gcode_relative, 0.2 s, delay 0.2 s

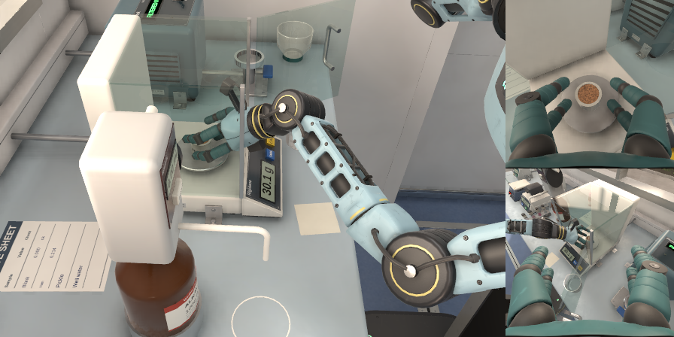R 440 -343 1231, 55 62 -56, 74 -67 0, 112, tips 19 -66 131, 19 66 131, -19 66 131, -19 -66 131. L 601 -149 983, 76 -34 -56, -45 -89 -7, 55, tips 19 36 131, 19 -36 131, -19 -36 131, -19 35 131. Camera 496 521 1555, 1 -72 -70, -100 -4 2

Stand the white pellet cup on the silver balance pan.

T2 G91 G1 X-30.9 Y3.5 Z5.8 A-0.1 B-0.2 C0.2 S55.3
